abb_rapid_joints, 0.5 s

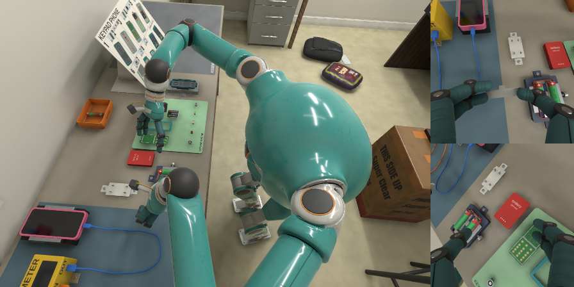R joints 91 83 -44 130 -89 69 -45, 474 -140 89, 29 41 -86, 48 -84 -24, 104, tips 0 -61 145, 12 60 147, -12 60 147. L joints 105 66 -55 132 -109 86 -26, 492 85 96, 48 -22 -85, -43 -90 -1, 39, tips 0 31 131, 12 -22 130, -12 -29 131. Torso joints 336. Base. Camera 362 322 725, -14 -53 -84, -98 21 3
T_ROB_R: MoveAbsJ [91.1,83.2,-44.1,129.9,-89.1,68.9,-45.0], vmax, fine, tool0;
T_ROB_R: g_MoveTo 103.9;
T_ROB_R: Set_thumb [0.0,-61.3,145.4];
T_ROB_R: Set_index [11.5,60.0,146.8];
T_ROB_R: Set_middle [-11.5,59.6,146.6];
T_ROB_L: MoveAbsJ [105.3,66.0,-54.8,132.1,-109.5,86.2,-25.7], vmax, fine, tool0;
T_ROB_L: g_MoveTo 39.3;
T_ROB_L: Set_thumb [0.0,30.8,130.9];
T_ROB_L: Set_index [11.5,-22.1,129.7];
T_ROB_L: Set_middle [-11.5,-29.2,131.2];
Set_torso [335.9];
Set_base [0.0,0.0,0.0];

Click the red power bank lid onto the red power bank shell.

T_ROB_R: MoveAbsJ [81.2,88.2,-40.7,127.3,-84.9,54.4,-74.4], vmax, fine, tool0;
T_ROB_R: Set_thumb [0.0,-60.5,145.2];
T_ROB_R: Set_index [11.5,59.7,146.5];
T_ROB_L: MoveAbsJ [114.0,45.6,-60.4,120.0,-96.6,97.9,-18.7], vmax, fine, tool0;
T_ROB_L: g_MoveTo 23.9;
T_ROB_L: Set_thumb [0.0,26.4,129.6];
T_ROB_L: Set_index [11.5,-21.6,129.6];
T_ROB_L: Set_middle [-11.5,-22.0,129.4];
Set_torso [338.5];
Set_base [0.1,0.0,0.0];
